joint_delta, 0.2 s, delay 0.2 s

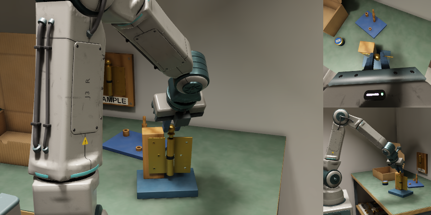R joints -25 11 -36 124 -116 -37 -96, 544 27 1036, 49 37 -79, 60 -80 0, 18. Torso joints 504. Base. Camera -394 -332 1494, 86 35 -38, 37 -93 -1

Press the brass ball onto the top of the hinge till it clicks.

R505511507502522504480482 B500500500
